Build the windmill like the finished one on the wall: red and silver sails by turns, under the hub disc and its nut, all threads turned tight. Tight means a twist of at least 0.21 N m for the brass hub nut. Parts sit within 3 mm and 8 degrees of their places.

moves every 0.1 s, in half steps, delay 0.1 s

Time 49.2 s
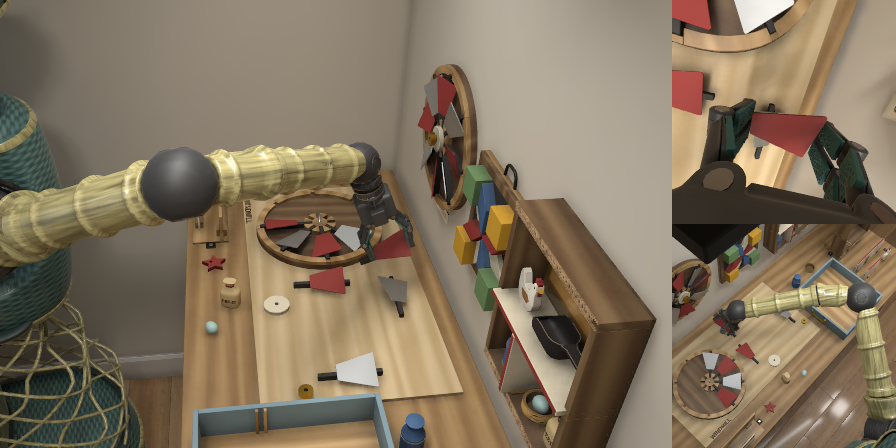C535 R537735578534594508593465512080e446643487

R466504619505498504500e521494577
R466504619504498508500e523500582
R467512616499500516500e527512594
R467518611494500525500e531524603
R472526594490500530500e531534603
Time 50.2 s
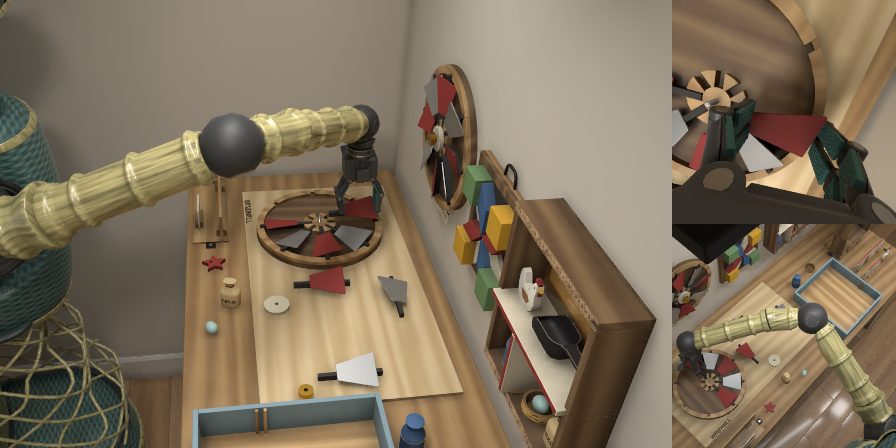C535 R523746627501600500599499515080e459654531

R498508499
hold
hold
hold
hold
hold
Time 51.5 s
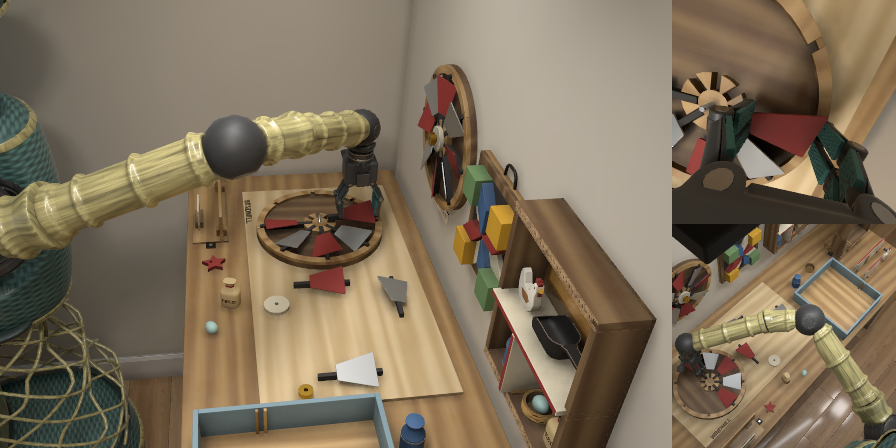C535 R523748626501600500599499515080e459655531

R500510500
R499508502
R497506501
R498506499
R500508500
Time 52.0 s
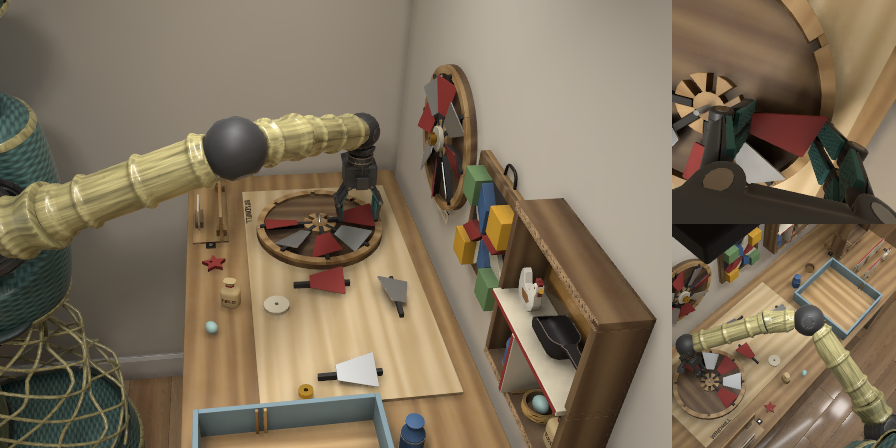C535 R523751626501600500599499514080e459656531

R500510500499500502500
R500510500
R500510500499500502500
hold
R500502500
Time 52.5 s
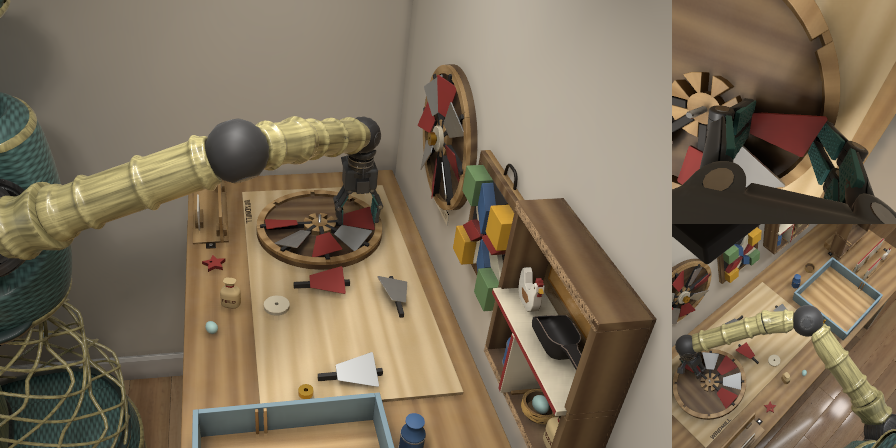C535 R523753626500600500599500514080e460657532

hold
hold
R500502500500500500511
hold
hold
hold
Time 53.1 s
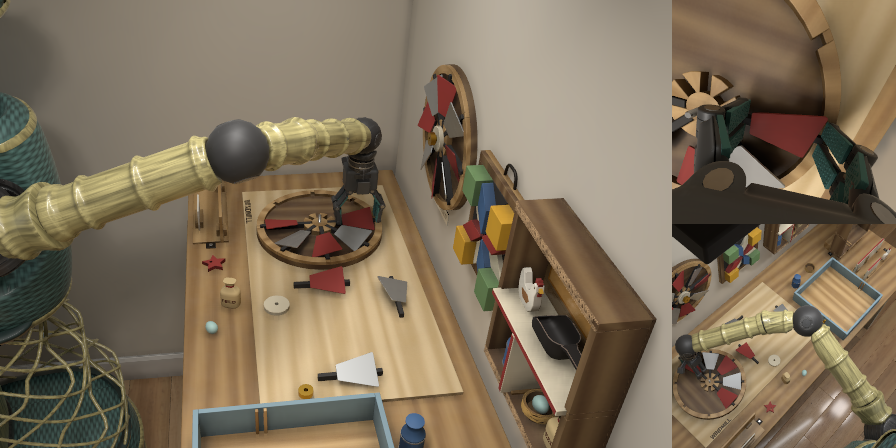C535 R523754626499600500599501514091e460658532

R497494501
R499486502
R501476496501504496500e495488484
R504466487506510489500
R510460470513520481500
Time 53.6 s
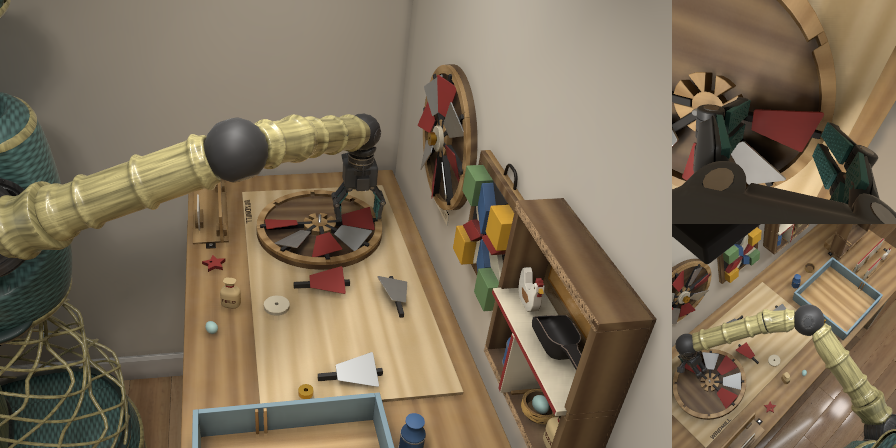C535 R523749625503600502599496510091e459654529

R517462451518534472500
R522468427522548472500e464442412
R528476410525560475500e463448409
R533488397525566483500e464456420
R532494393522570492500e469468435
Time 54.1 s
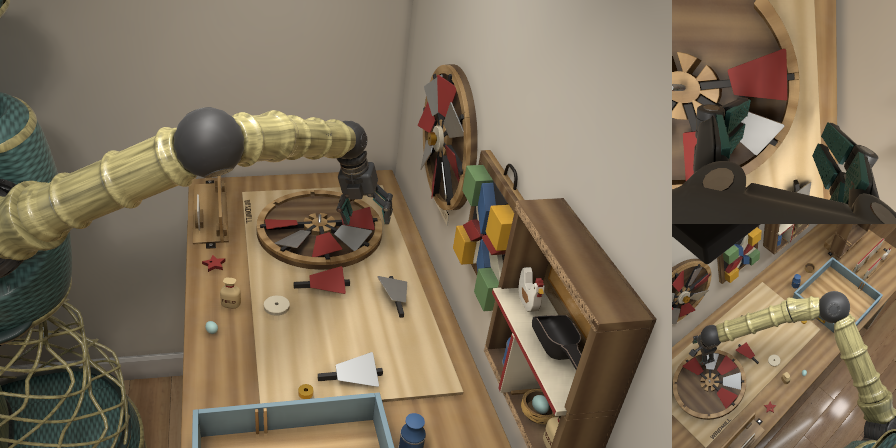C535 R530742604531594513589477461091e449639507

R532500393520572503500
R532504393518572508500
R532510393513570517500e491504459
R531512394508570526500e503520465
R526516403503564535500e513530481
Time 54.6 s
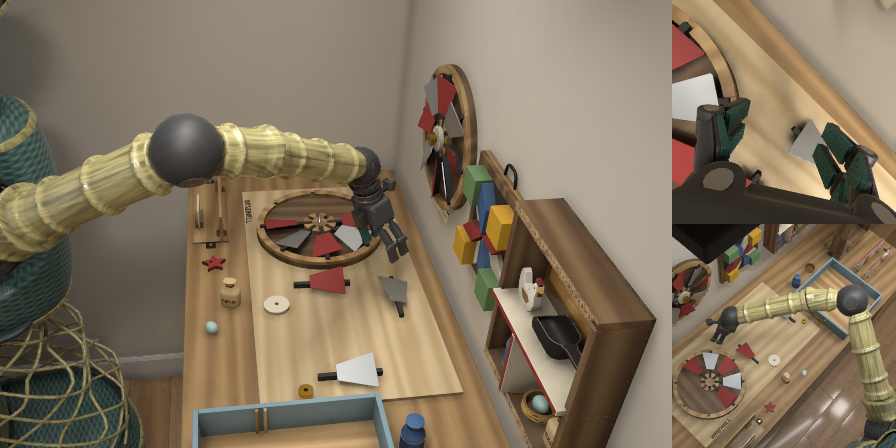C535 R539743574527596507544494410091e446639493

R520520422500552538500e522536499
R514522446497538535500e526538511
R509522467495524526500e524532517
R503520484497512516500
R500514494497504508500
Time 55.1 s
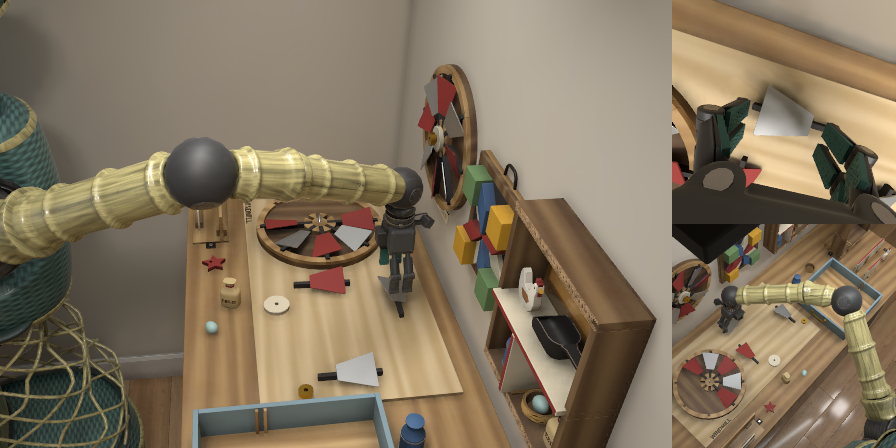C535 R542749560500600501513501401091e451648494

R500508500
R499502502
hold
hold
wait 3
R499500502
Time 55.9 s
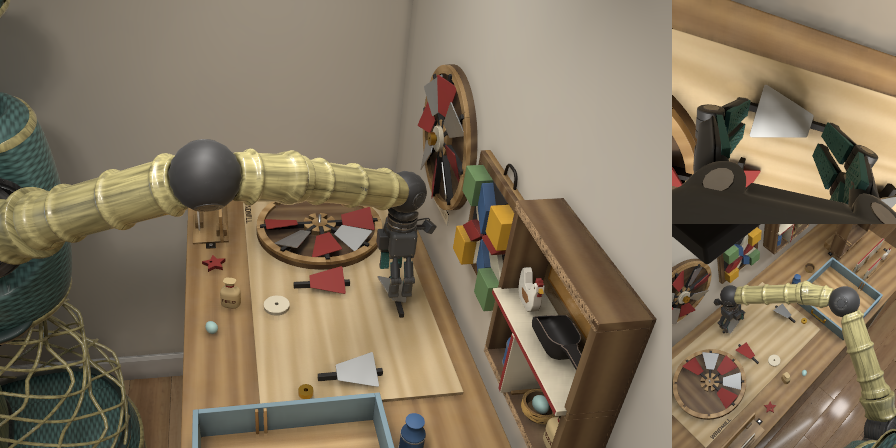C535 R542751560499600500513500401091e452648495

hold
R499498502
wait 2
R499510502500502500500
R499522502
R500526500500502500500
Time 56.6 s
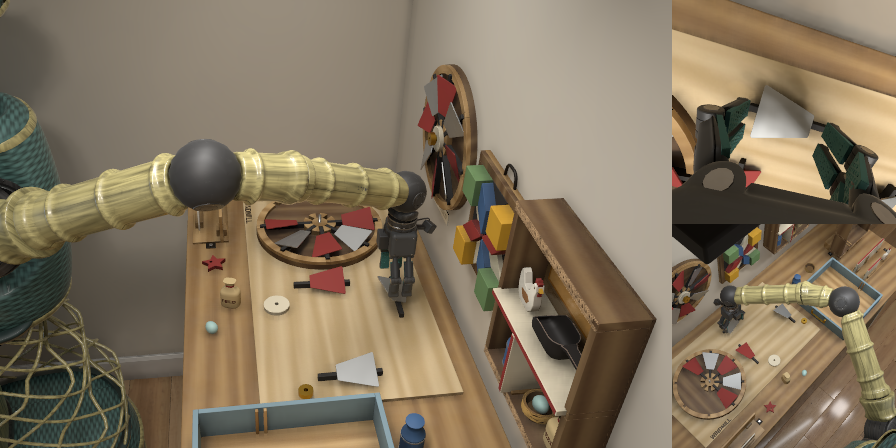C535 R542752560499600500512501401091e452649496

R498522499
R497516501
R499510502
R500504500
hold
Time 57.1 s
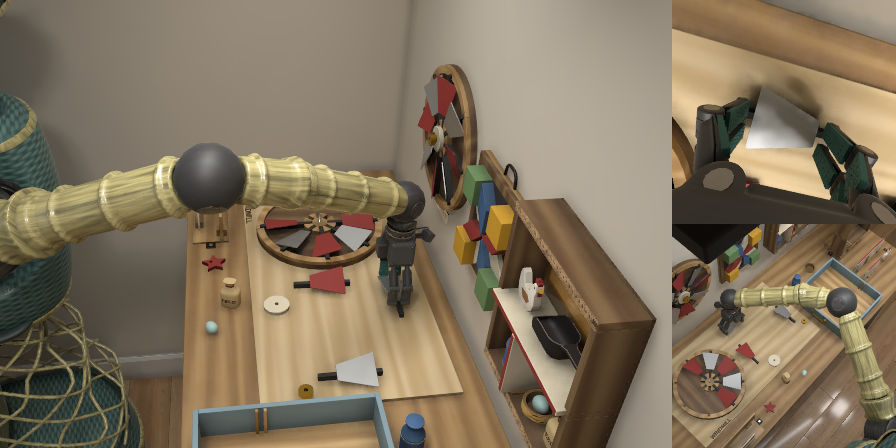C535 R542757560499600500512501401091e453650496

hold
hold
R499498502500500500484
hold
hold
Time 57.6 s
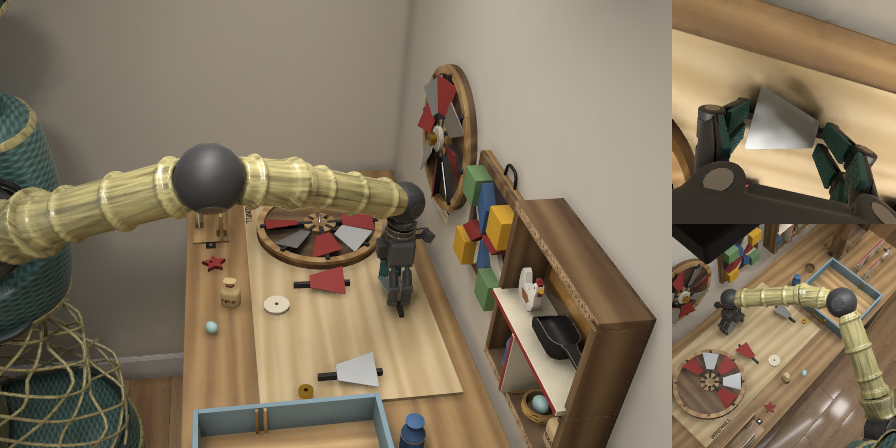C535 R542757560499600501512501401080e453650496

hold
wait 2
R500484500
R499468502499500497500e492488493
R494452511501502492500
R490446522503506484500
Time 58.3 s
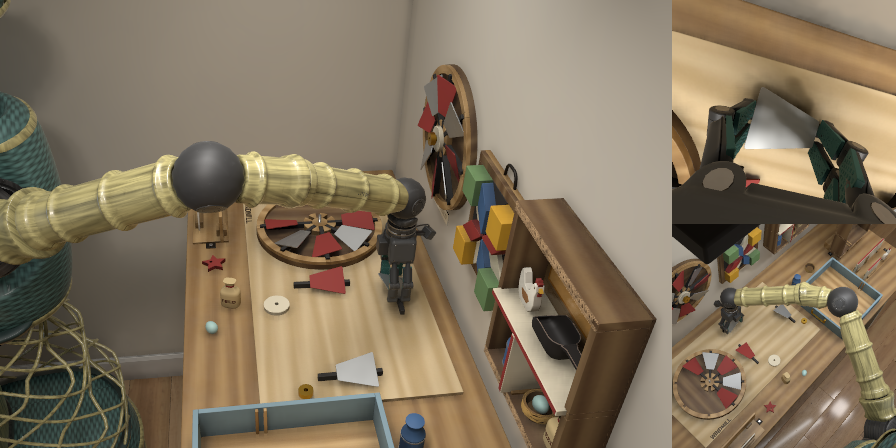C535 R542753560501600500511500401080e451647495

R485446544507512473500
R478456564512516466500e461434508
R471466587515522467500e466436531
R465476602518526472500e470436557
R460484613518526485500e479448575
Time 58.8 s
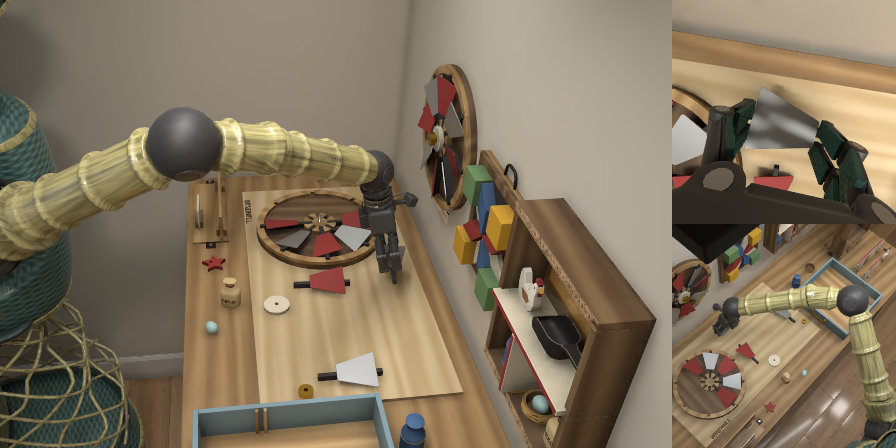C535 R537741577528596508497509400080e442630502

R457488614518526496500e488464580
R457490614516526503500e492476580
R457490614517526506500e495484578
R457494614516528510500e497490579
R458496612513528513500e500498582
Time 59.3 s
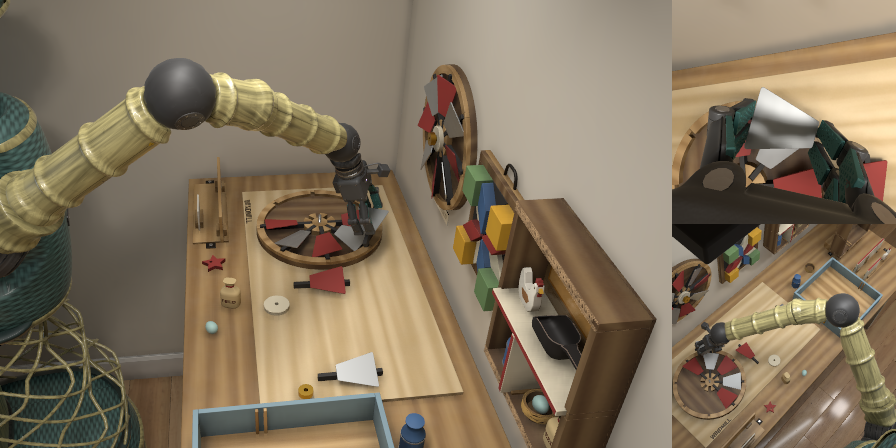C535 R525738609532593514471524407080e439623525

R458504612506526521500e510516584
R460512607499524527500e521534583
R466520590492522531500e528548581
R472526571487518532500
R479532550489512526500
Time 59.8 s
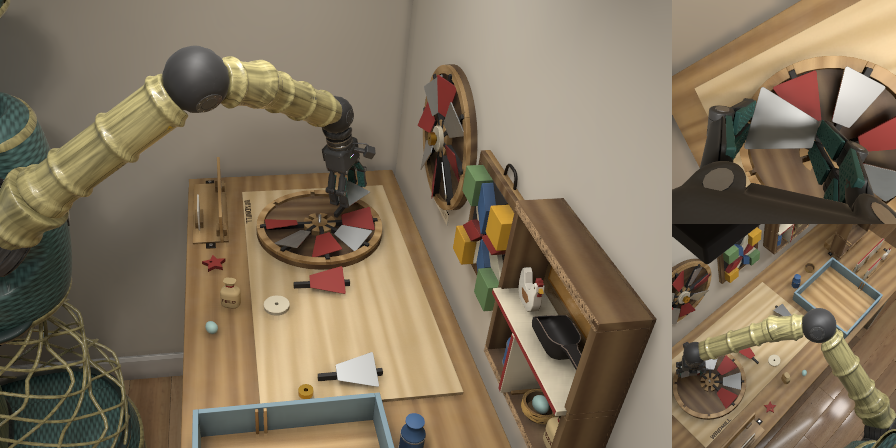C535 R515741637513599507445513417080e444632548

R486536529492508518500
R494528511495504509500
R497516501
R500504500
hold
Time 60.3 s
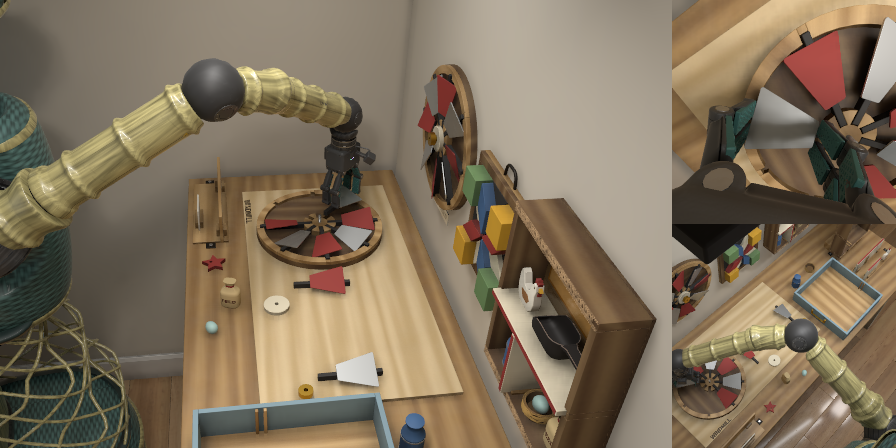C535 R512748642501600501440502420080e447638555

R500500500
hold
hold
hold
R501500498
hold
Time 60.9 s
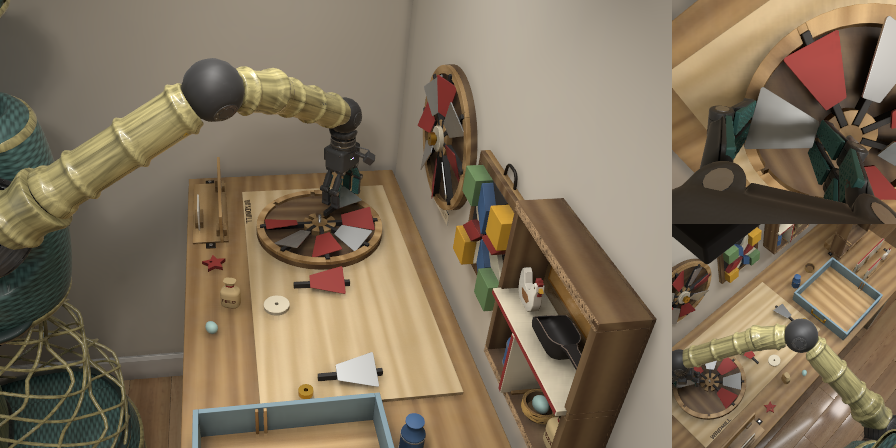C535 R513748642501600502440502420080e447638555

hold
hold
R500500500502500501500
R499504502
R499508502502500501500
R499510502
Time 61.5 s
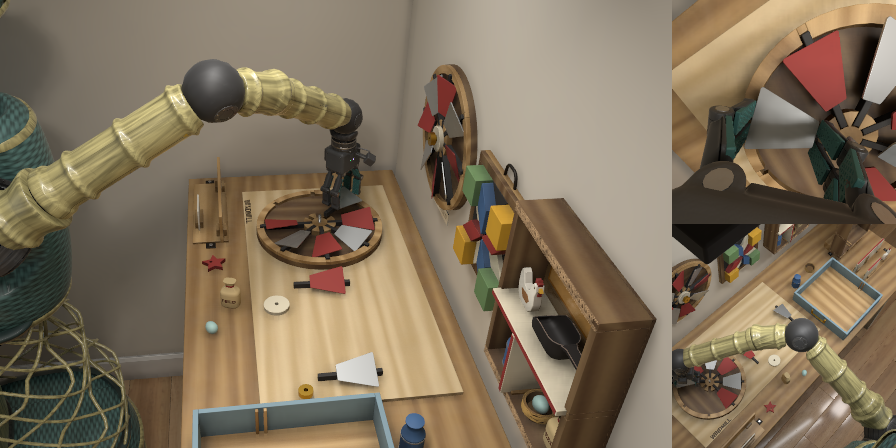C535 R513749642501600503440503420080e447639554

R498510499
R499508497
R498508499
R498508499499500502500
R500510500
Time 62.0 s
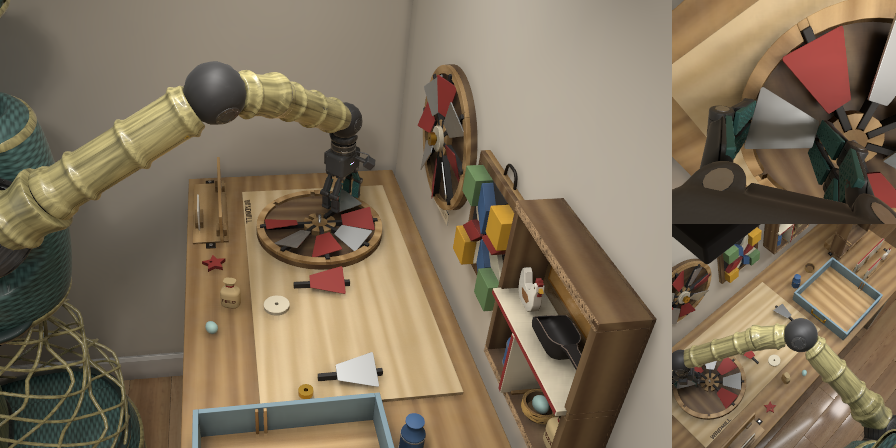C535 R512751642501600503440503420080e448640555

R500510500497500501500
R499508502
hold
R500500500
hold
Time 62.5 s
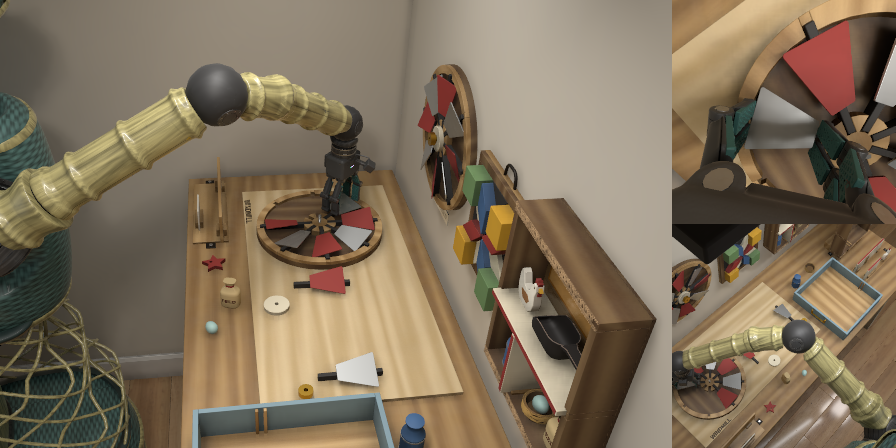C535 R512753642500600501440501420080e448641556

hold
R500500500500500500511
hold
hold
hold
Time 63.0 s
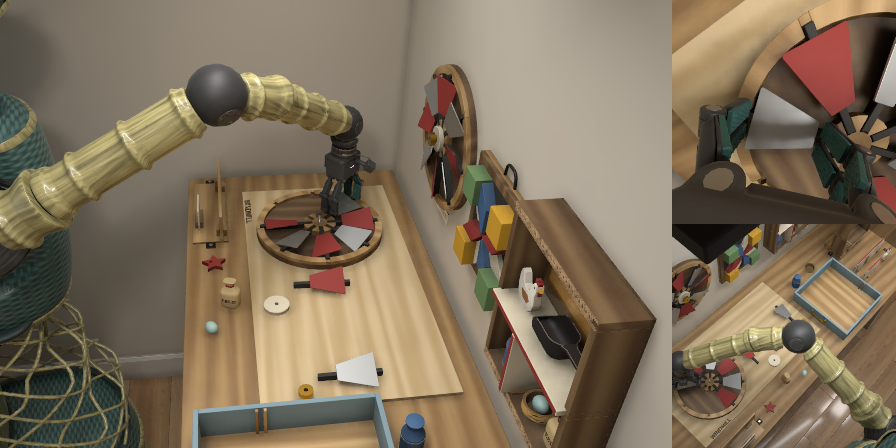C535 R513753642500600501440501420091e448641556

R500494500
R500488500
R499476496503502497500e496484482
R499466485508506490500e486464468
R497462465511512480500e471440454
